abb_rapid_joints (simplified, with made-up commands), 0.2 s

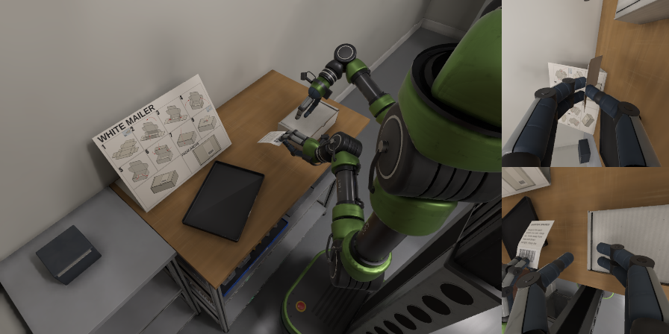R joints 19 5 101 66 -107 83, 511 -199 152, 22 37 -90, 10 -93 -36, 34, tips 0 -26 145, 12 25 147, -12 25 147. L joints -55 -6 103 -31 -74 57, 479 -55 150, 98 -1 -21, -21 -1 -98, 0, tips 0 7 144, 12 -5 146, -12 -6 146. Torso joints 751. Base. Camera 92 568 929, 40 -46 -79, -75 -66 1
T_ROB_R: MoveAbsJ [18.9,4.8,100.6,66.1,-107.3,83.1], v10, fine, tool0;
T_ROB_R: g_MoveTo 34.2;
T_ROB_R: Set_thumb [0.0,-26.2,145.4];
T_ROB_R: Set_index [11.5,24.9,146.8];
T_ROB_R: Set_middle [-11.5,25.3,146.6];
T_ROB_L: MoveAbsJ [-55.2,-6.4,102.8,-31.4,-74.4,57.4], v10, fine, tool0;
T_ROB_L: g_MoveTo 0.0;
T_ROB_L: Set_thumb [0.0,7.0,144.0];
T_ROB_L: Set_index [11.5,-5.3,146.3];
T_ROB_L: Set_middle [-11.5,-5.7,146.1];
Set_torso [750.5];
Set_base [0.0,0.0,0.0];

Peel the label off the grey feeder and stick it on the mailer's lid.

T_ROB_R: MoveAbsJ [19.1,4.9,100.4,66.2,-107.4,83.0], v300, fine, tool0;
T_ROB_R: g_MoveTo 34.6;
T_ROB_R: Set_thumb [0.0,-26.4,145.5];
T_ROB_R: Set_index [11.5,25.3,146.9];
T_ROB_R: Set_middle [-11.5,25.2,146.7];
T_ROB_L: MoveAbsJ [-55.3,-6.3,102.6,-31.5,-74.5,57.6], v300, fine, tool0;
T_ROB_L: Set_thumb [0.0,-2.9,139.1];
T_ROB_L: Set_index [11.5,3.8,142.4];
T_ROB_L: Set_middle [-11.5,3.7,141.5];
Set_base [0.0,-43.0,0.1];
